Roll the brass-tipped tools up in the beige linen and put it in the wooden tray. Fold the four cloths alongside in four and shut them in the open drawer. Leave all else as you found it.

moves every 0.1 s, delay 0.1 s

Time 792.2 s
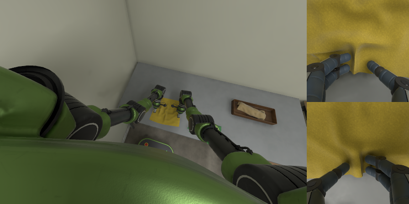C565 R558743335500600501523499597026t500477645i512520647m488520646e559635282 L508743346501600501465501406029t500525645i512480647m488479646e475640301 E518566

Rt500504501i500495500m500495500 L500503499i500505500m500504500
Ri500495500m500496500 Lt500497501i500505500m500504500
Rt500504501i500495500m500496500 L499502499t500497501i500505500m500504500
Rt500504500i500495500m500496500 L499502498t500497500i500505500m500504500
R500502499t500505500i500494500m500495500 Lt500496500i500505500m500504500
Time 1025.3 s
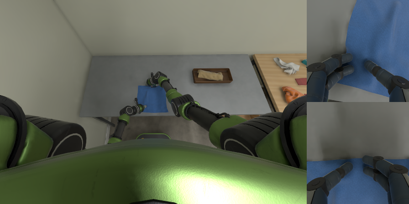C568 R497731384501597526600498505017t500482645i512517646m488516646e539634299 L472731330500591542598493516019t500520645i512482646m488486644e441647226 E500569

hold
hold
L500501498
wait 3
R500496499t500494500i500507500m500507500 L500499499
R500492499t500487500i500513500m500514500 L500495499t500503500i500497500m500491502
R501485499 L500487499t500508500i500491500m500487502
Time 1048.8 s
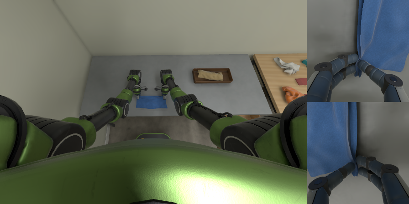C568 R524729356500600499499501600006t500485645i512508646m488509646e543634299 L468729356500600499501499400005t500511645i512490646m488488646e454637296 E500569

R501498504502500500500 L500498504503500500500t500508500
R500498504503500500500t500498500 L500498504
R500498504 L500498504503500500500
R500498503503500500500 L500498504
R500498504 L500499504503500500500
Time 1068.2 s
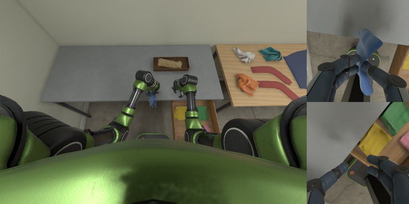C568 R552706350513598488570483431033t500474646i512525647m488525647e559649257 L497693344486599499599514504000t500513645i512496646m488496646e456648265 E500569

B488446500
B487442499
B487439499
B486437500
B486435500
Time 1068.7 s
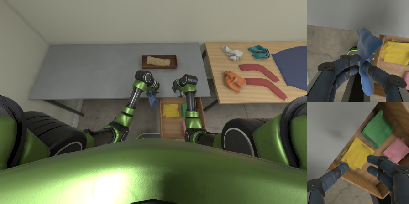C568 R551706350513598488570483431033t500474646i512525647m488525647e560649257 L496693344486599499599514504000t500513645i512496646m488496646e456648265 E500569

B486435500
B486435500
B486437500
B487440500
B487444499
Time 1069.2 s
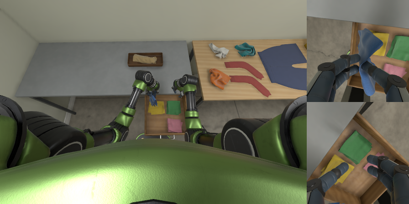C568 R551706350512599488570483431033t500474646i512525647m488525647e555649258 L496693344486599499599514504000t500513645i512496646m488496646e452648266 E500569

B488448499
B490454500
B492460500
B493466500
B494473500
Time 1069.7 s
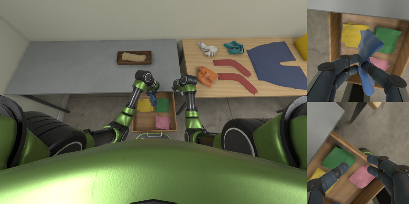C568 R550706351512599488570483431033t500474646i512525647m488525647e554649259 L495693344486599499599514504000t500513645i512496646m488496646e451648266 E500569

B496482500
B498490500
hold
hold
hold
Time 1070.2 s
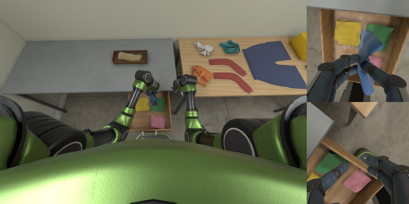C568 R550706351512599488570483431033t500474646i512525647m488525647e554649259 L495693344486599499599514504000t500513645i512496646m488496646e451648266 E500569

hold
hold
hold
hold
hold
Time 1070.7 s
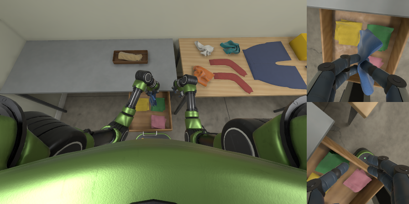C568 R551706350512599488570483431033t500474646i512525647m488525647e555649258 L496693344486599499599514504000t500513645i512496646m488496646e452648266 E500569

hold
hold
hold
hold
hold
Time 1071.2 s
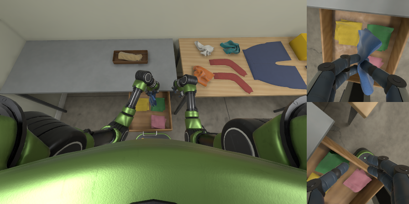C568 R551706350513598488570483431033t500474646i512525647m488525647e556649258 L496693344486599499599514504000t500513645i512496646m488496646e452648266 E500569

hold
hold
L497500498
L493499496
L487499493500500501500
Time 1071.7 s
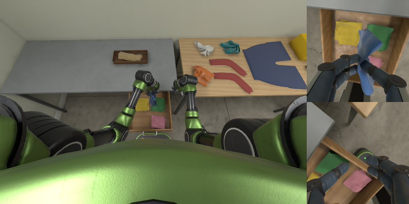C568 R551706350513599488570483431033t500474646i512525647m488525647e555649258 L496693344486599499599514504000t500513645i512496646m488496646e452648265 E500569

L482499490
L476500487
L471500485500501502500
L469500484
L469499483500501502500
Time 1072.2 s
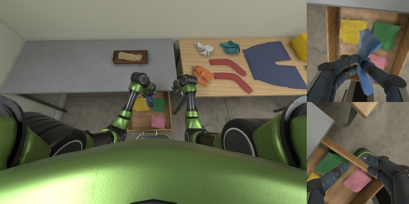C568 R551706350512599488570483431033t500474646i512525647m488525647e555649258 L487693340485599499599516504000t500513645i512496646m488496646e448649259 E500569

L469499483
L469499483500500502500
L469500482500500502500
L470500482500501502500
L470500481500501502500
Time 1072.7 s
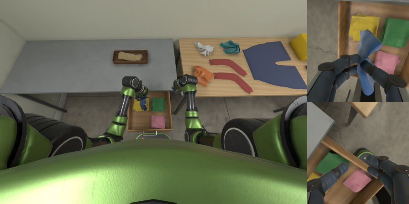C568 R551706350513599488570483431033t500474646i512525647m488525647e556649258 L474693333483598499598517503000t500513645i512496646m488496646e445650249 E500569

L470499481500501502500
L470499481500500503500
L470499480
L471500480500500502500
L471500480500501502500
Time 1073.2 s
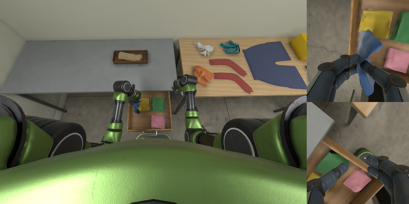C568 R551706351513599488570483431033t500474646i512525647m488525647e556649258 L461693326480598499598520503000t500513645i512496646m488496646e444649240 E500569

L471500480500501502500
L471500479500500503500
L472500479
L472500478500500503500
L473500478
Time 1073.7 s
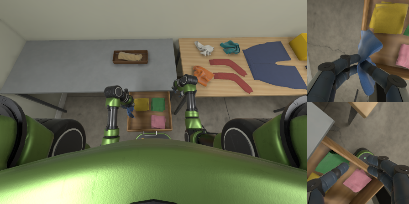C568 R551706351513599488570483431033t500474646i512525647m488525647e556649258 L450693318478597500597522502000t500513645i512496646m488496646e445648233 E500569

L473500478500500502500
L475500479500500502500
L478500481
L483500485500500502500
L489500490
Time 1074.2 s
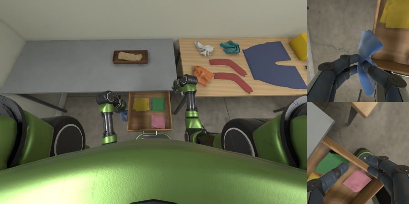C568 R551706351513599488570483431033t500474646i512525647m488525647e556649259 L439693310475597500597525502000t500513645i512496646m488496646e449647225 E500569

L494500494
hold
hold
hold
hold
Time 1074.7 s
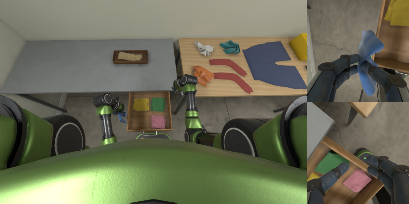C568 R551706351513598488570483431033t500474646i512525647m488525647e556649259 L436693308474597500597526502000t500513645i512496646m488496646e450646223 E500569

R500501499 L500502499
R500508499e500508500 L500508499e500509501
R500517499e500517500 L500517499e500518501
R500525499e500525500 L500525499e500525501
R500527499e500527500 L500527499e500527501
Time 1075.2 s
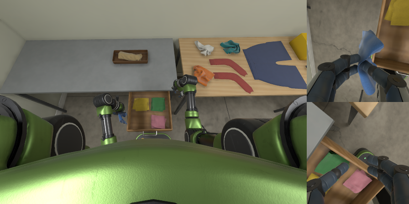C568 R551706351513599488570483431033t500474646i512525647m488525647e556651259 L436694308474597500597526502000t500513645i512496646m488496646e450647223 E500569

R500525499e500527500 L500525499e500527501
R500518499e500521500 L500518499e500522501
hold
hold
hold
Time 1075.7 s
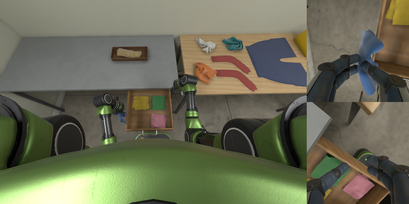C568 R551705351513599488570483431033t500474646i512525647m488525647e556649259 L436693307474597500597526502000t500513645i512496646m488496646e450646223 E500569

hold
hold
L500502499
L500505499
L500509499
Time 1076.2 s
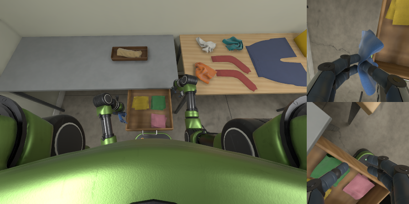C568 R551706351513598488570483431033t500474646i512525647m488525647e556649259 L436694308474597500597526502000t500513645i512496646m488496646e450646223 E500569

L500514499
L500518499500500499500
L501521499
L501523500500500499500
L502523499500500499500
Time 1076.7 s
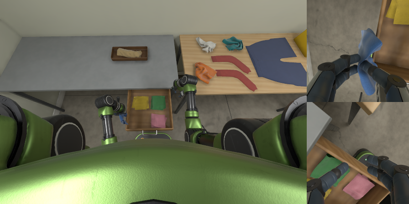C568 R551706351513599488570483431033t500474646i512525647m488525647e556649259 L436702308475597500597525502000t500513645i512496646m488496646e451646223 E500569

L507521500
L512519499
L517516499
L519514499
L521512500
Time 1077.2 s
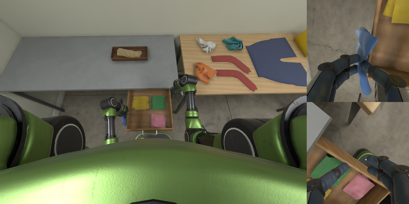C568 R551706351513598488570483431033t500474646i512525647m488525647e556649259 L440709308475597499597525502000t500513645i512496646m488496646e449646222 E500569

L521512500
L521512500500500502500
L520513499500500504500
L521513500500500505500
L520514499500500506500
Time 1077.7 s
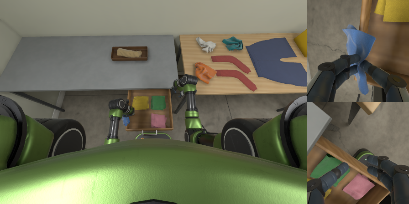C568 R551706351513598488570483431033t500474646i512525647m488525647e556649259 L449714308472596499596528502000t500513645i512496646m488496646e445646222 E500569

L521514500500500506500
L521514500500500506500
L521514500500500506500
L520514499500500506500
L520514499500500506500
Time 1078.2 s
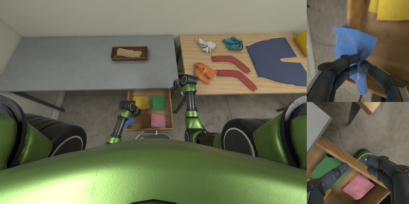C568 R551706351513598488570483431033t500474646i512525647m488525647e556649259 L457721308463593499593537502000t500512645i512496646m488496646e439647226 E500569

L520514500501500506500
L520515500500500506500
L519516500500500506500
L518516499500500506500
L518517499500500506500
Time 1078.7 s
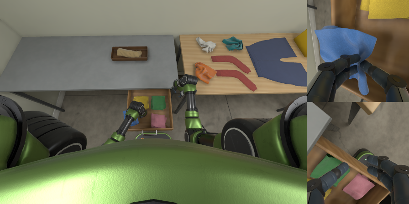C568 R551706351513598488570483431033t500474646i512525647m488525647e556649259 L465727308455589499589545502000t500512645i512496646m488496646e437648233 E500569

L517517499500500505500
L517517500500500505500
L517517499500500505500
L517518500500500505500
L517518499500500505500
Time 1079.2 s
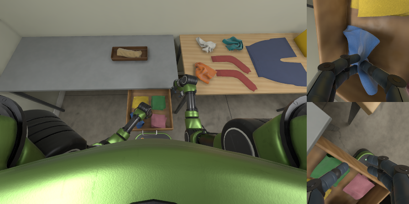C568 R551706351513598488570483431033t500474646i512525647m488525647e556649259 L473735308446584499584554502000t500512645i512496646m488496646e440650243 E500569

L517518500500500505500
L517517500500500505500
L517517500500500505500
L517517500500500505500
L517517500500500504500
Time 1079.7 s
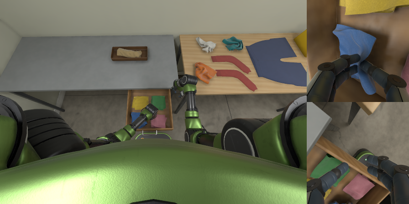C568 R551706351513598488570483431033t500474646i512525647m488525647e556649258 L479742309440580498580560502000t500512645i512496646m488496646e445650250 E500569

L515516500500500504500
L513515499500500503500
L510511499
L507507499500500501500
hold
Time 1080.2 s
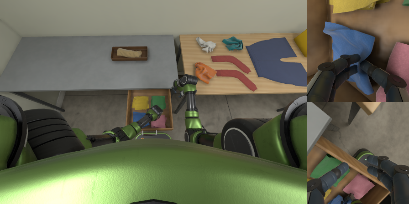C568 R551706350513599488570483431033t500474646i512525647m488525647e555649258 L485748309436577498577564502000t500512645i512496646m488496646e454649258 E500569

hold
hold
L500500499
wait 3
L500499499
L501498500t500497499i500500499m500499499
Lt500506500i500489500m500488500
L502497500t500512501i500481500m500481500
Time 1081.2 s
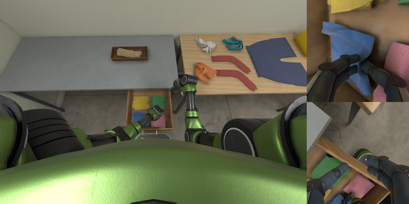C568 R551706351513599488570483431033t500474646i512525647m488525647e555649258 L486749308436577498577564501000t500512645i512495646m488496646e455649258 E500569

L502497499t500513501i500482501m500483501
L503496499
L502497499m500495500
L502497499t500501500
L502497499
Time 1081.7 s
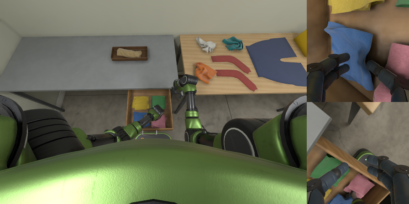C568 R551706351513599488570483431033t500474646i512525647m488525647e555649258 L487747309436577498577564501032t500525645i512476647m488477647e455649258 E500569

L502496499
L502497500
hold
L501498500
L500499499
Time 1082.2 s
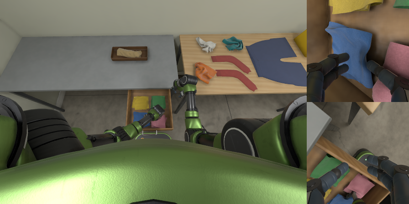C568 R551706351513599488570483431033t500474646i512525647m488525647e555649258 L488746309436577498577564501032t500525645i512476647m488476646e455649259 E500569

L500499499
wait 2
L502498499
L504496499
L509492500
L514488500
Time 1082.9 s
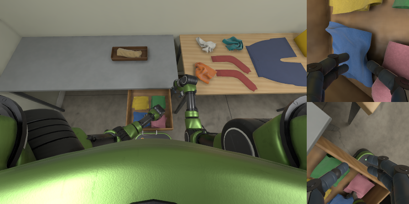C568 R551706351513599488570483431033t500474646i512525647m488525647e555649258 L488746308436577498577564502032t500525645i512476647m488476646e455649259 E500569

L517483500
L518478500
L512473500500500498500
L505471500500500495500
L495471501500500493500
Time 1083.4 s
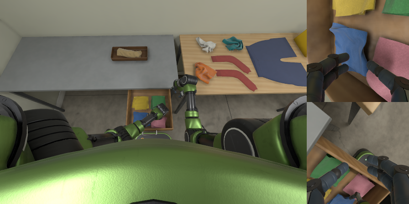C568 R551706350512599488570483431033t500474646i512525647m488525647e555649258 L495737309437578498578563501032t500525645i512476647m488476646e455649258 E500569

L488471502501500491500
L483472504501500490500
L481473504501500490500
L480474505500500490500
L479475505500500491500
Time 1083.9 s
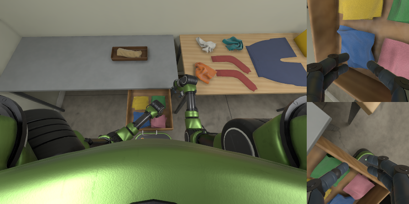C568 R551706351512599488570483431033t500474646i512525647m488525647e556649258 L491727310447585499585553502032t500525645i512476647m488476646e446650251 E500569

L478476505501500491500
L478477505502500490500
L477477505503500489500
L477477505503500489500
L476477504503501489500
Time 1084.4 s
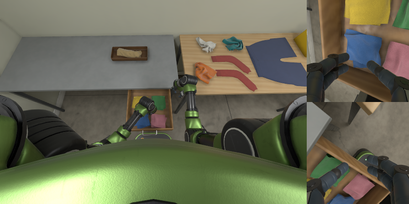C568 R551706351512599488570483431033t500474646i512525647m488525647e555649258 L482717313461592500592539503032t500525645i512476647m488476646e439649241 E500569

L476478504504501490500
L475479505504501490500
L475480505504500490500
L476483505503500490500
L479485504503500491500
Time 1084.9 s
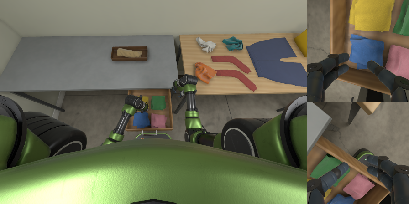C568 R551706351513599488570483431033t500474646i512525647m488525647e556649259 L473708315476597505597524503032t500525645i512476647m488476646e438648231 E500569

L484489503503500494500
L489492502502500496500
hold
L497498500
hold
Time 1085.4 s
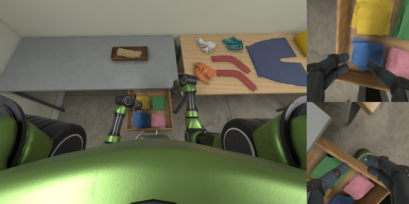C568 R551706351513599488570483431033t500474646i512525647m488525647e556649259 L466704317485599509599514504032t500525645i512476647m488476646e441647227 E500569

hold
hold
R497499497500499500500t500497500i500503500m500503500 L498499499
R494499495500498500500 L495498499
R489500490499495500500i500502500 L490497500499500500500
R483500486499493500500 L486495501
